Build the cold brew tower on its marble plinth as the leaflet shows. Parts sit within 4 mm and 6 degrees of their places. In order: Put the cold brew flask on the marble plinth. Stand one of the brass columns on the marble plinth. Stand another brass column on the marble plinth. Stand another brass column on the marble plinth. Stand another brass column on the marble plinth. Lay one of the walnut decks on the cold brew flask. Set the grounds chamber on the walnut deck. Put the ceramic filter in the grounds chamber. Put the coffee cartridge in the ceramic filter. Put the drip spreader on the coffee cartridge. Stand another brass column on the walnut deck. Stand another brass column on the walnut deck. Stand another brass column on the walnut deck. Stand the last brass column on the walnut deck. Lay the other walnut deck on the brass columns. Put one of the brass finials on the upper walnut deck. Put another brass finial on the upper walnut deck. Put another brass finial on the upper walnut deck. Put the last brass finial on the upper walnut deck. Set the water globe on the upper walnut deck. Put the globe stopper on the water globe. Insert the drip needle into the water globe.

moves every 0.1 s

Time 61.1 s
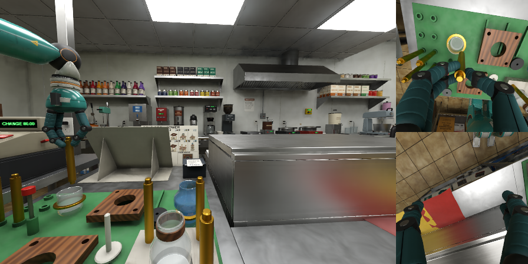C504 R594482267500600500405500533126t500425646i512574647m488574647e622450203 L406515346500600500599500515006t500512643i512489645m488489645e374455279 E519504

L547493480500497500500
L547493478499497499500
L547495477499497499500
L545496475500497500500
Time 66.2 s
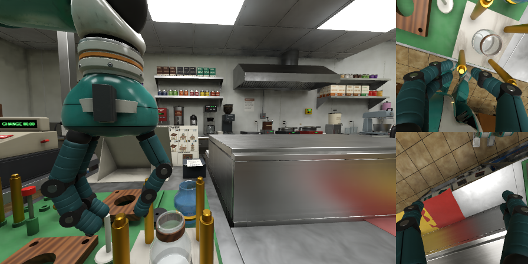C504 R594482267500600500405500533126t500425646i512574647m488574647e622450203 L473525290500600500595500532029t500524645i512477647m488477647e401452299 E519504

L500482501t500518500i500482500m500482500
L498486504t500524500i500476500m500476500
L495490509499501500500t500526500i500473500m500473500
L492494515500502500500t500527500i500472500m500473500
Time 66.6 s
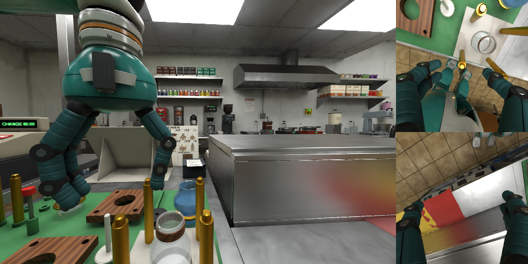C504 R594482267500600500405500533126t500425646i512574647m488574647e621450203 L472519292500600499595500531077t500548646i512454647m488454647e399450297 E519504

L489498519500502500500t500527499i500476500m500476500e489499493
L487502522500503500500t500524496i500475495m500475495
L487504525500503500500t500523491i500477491m500476491
L487506526500503500500t500512494
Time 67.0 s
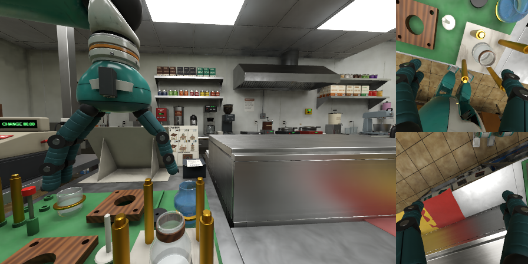C504 R594482267500600500405500533126t500425646i512574647m488574647e622451203 L467520302500600499596500527126t500579643i512423644m488423644e394451295 E519504

L486507526501503500500t500508496
L486508525501503500500t500504498
L486508524500503500500t500503498
L486509525500503500500
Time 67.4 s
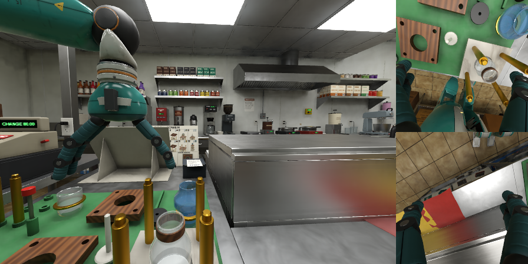C504 R594482267500600500405500533126t500425646i512574647m488574647e622450203 L461523313500600499597500523126t500588638i512414639m488414639e390454293 E519504

L487511525501503500500
L487512524501503500500
L487511524500502500500
L487512524500502500500
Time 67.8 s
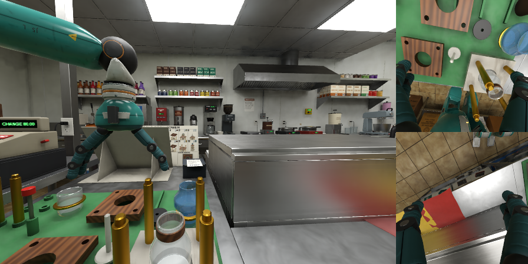C504 R594482267500600500405500533126t500425646i512574647m488574647e622450203 L455528324500600499598500519126t500588637i512414639m488413639e388457293 E519504

L488513523501503500500
L488514523501503500500
L488514523500503500500
L488515522500503500500e502504503
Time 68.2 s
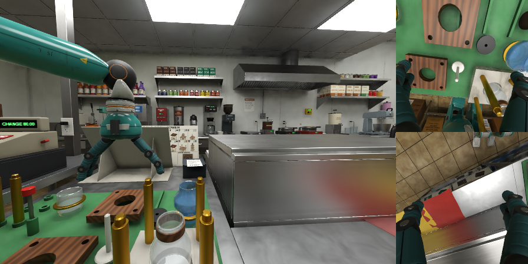C504 R594482267500600500405500533126t500425646i512574647m488574647e622450203 L449534334500600499599500514126t500588637i512414639m488413639e388460294 E519504

L488516521501502500500
L489517521501502500500
L489517521501502500500
L489518520500502500500
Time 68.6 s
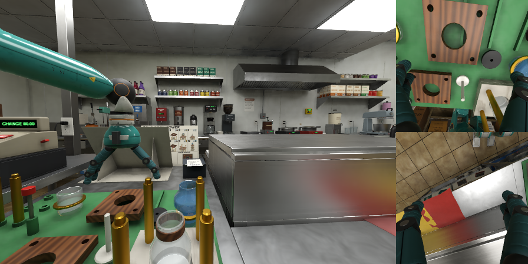C504 R594482267500600500405500533126t500425646i512574647m488574647e622450203 L444541343500600500599500511126t500588637i512414639m488413639e390463296 E519504

L489520520500503500500
L490520518
L492520515501502500500
L494518511
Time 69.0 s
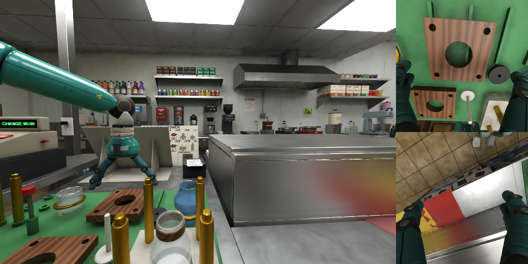C504 R594482267500600500405500533126t500425646i512574647m488574647e622450203 L440550351500600499600500507126t500588637i512414639m488413639e392468299 E519504

L496514508
L497511505
L498507503
L499504501
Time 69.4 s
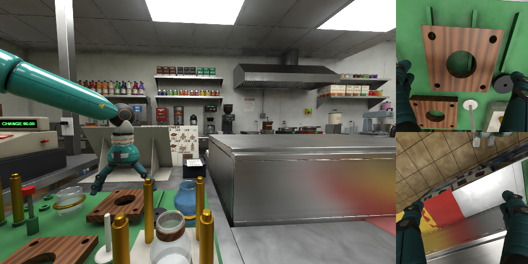C504 R594482267500600500405500533126t500425646i512574647m488574647e622450203 L438555353500600500600500507126t500588637i512414639m488413639e393471300 E519504

hold
hold
hold
L500503500500501500500
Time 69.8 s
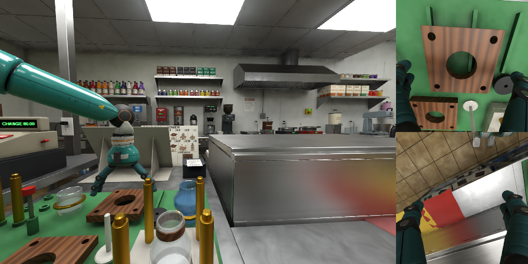C504 R594482267500600500405500533126t500425646i512574647m488574647e622450203 L438555353500600500600500506126t500588637i512414639m488413639e393471300 E519504

L500507500
L500513500
L500517500500500501500t500495503i500504502m500505503
L500515499t500487508i500511507m500513508
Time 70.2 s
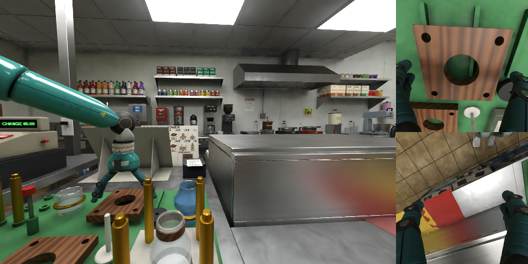C504 R594482267500600500405500533126t500425646i512574647m488574647e622450203 L438561353499600500600501506126t500586639i512415640m488415640e394474301 E519504

L500510499i500511507
L500504500t500489505i500510506m500512505
Lt500492502i500507503m500506502
Lt500500499i500503501
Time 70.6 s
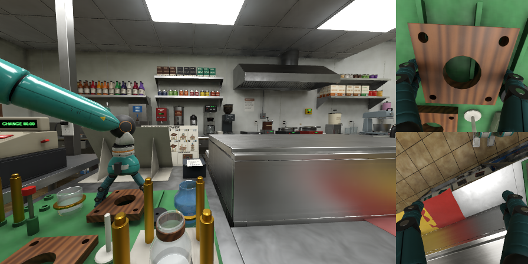C504 R594482267500600500405500533126t500425646i512574647m488574647e622450203 L438563353499600500600501506126t500576644i512424645m488425645e394475301 E519504

Lt500489504i500511504m500513505
Lt500476507i500520506m500522507
Lt500470507i500523506m500524506
Lt500468507i500527505m500526505
Lt500465508m500529505
Li500526506
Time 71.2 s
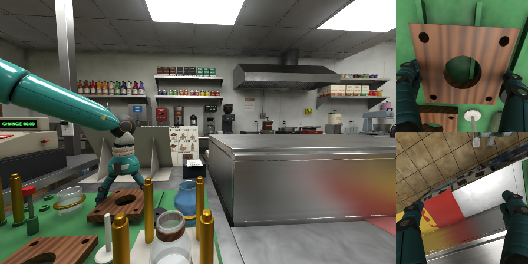C504 R594482267500600500405500533126t500425646i512574647m488574647e622450203 L438563353499600500600501506126t500576645i512428646m488428646e394475301 E519504

Lm500527505
hold
L500500500
L500494500
L500486500
L502472499
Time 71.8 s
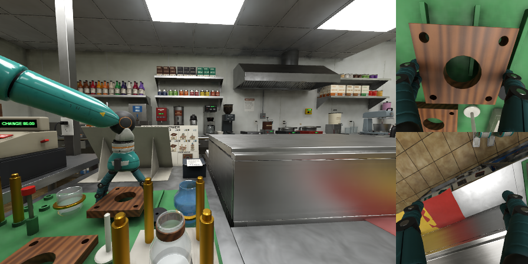C504 R594482267500600500405500533126t500425646i512574647m488574647e622450203 L439559353499600500600501506126t500576645i512427646m488427646e394473301 E519504

L504460496e496479495
L509453491e497475494
L513452486
L517454482
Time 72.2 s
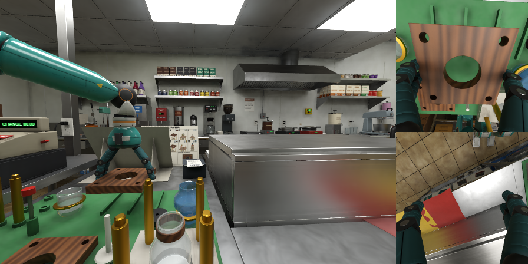C504 R594482267500600500405500533126t500425646i512574647m488574647e621450202 L443539348499600500600501506126t500576645i512427646m488427646e392464298 E519504

L521456478
L525460474
L527465471
L530471468
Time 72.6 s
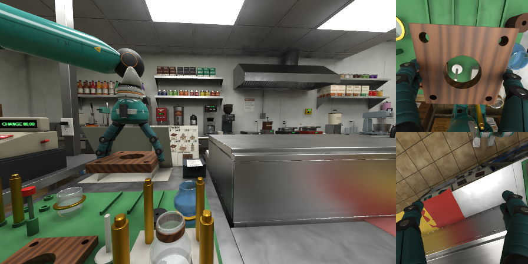C504 R594482267500600500405500533126t500425646i512574647m488574647e622451203 L454522337499600501600501506126t500576645i512427646m488427646e392457296 E519504

L533477465
L535485463e515488505
L536490462e518489507
L536496462e522493509
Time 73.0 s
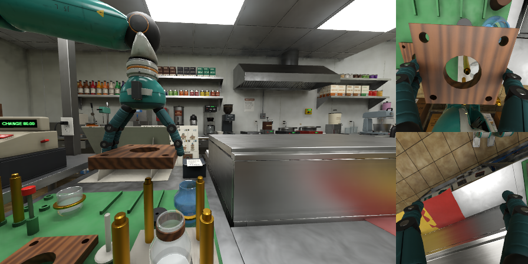C504 R594482267500600500405500533126t500425646i512574647m488574647e622450203 L470516321499600500600501506126t500576645i512427646m488427646e398452298 E519504

L536502462i500525505m500528505e524495510
L534507465e525497510
L530512469499500499500e525501510
L521510479e518501507
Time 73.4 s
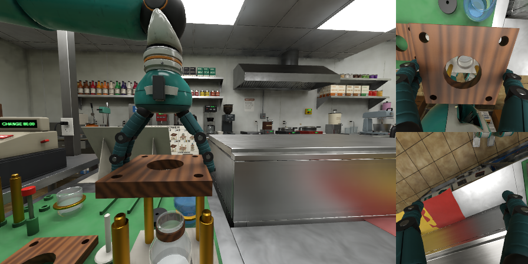C504 R594482267500600500405500533126t500425646i512574647m488574647e621450203 L484520306500600500600500506126t500576645i512427646m488428646e409451302 E519504

L511509488
L504506495
hold
L500499500
hold
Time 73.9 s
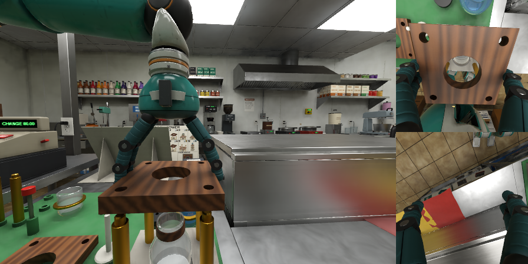C504 R594482267500600500405500533126t500425646i512574647m488574647e622450203 L486522304500600500600500506126t500576645i512427646m488428646e412451304 E519504

L500500500
L499502500
L499504499
L499505499501500499500i500523505
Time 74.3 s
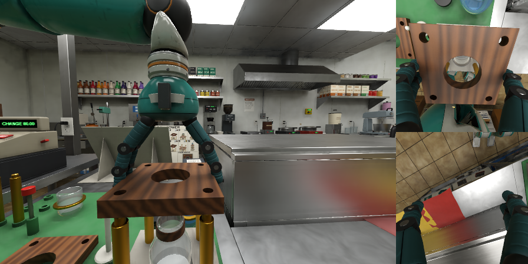C504 R594482267500600500405500533126t500425646i512574647m488574647e622450203 L486523304500600500600500506126t500576645i512427646m488428646e412452304 E519504

L499505500
L499505500
L500505500
L500505500
